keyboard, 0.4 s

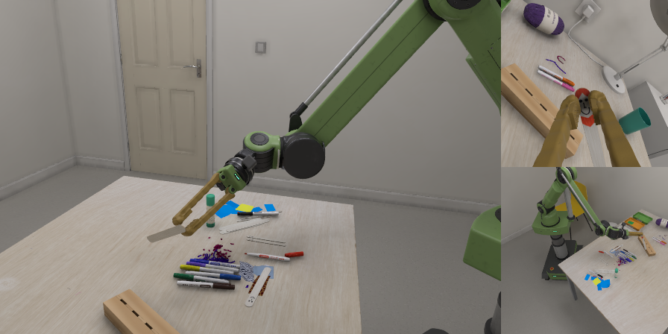R -116 350 628, -57 36 -74, -61 -79 8, 11. Camera 1278, 1 34 94, 100 -3 0

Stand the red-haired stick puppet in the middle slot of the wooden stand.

> a12 r5 s26 k17 e9 l13 x1
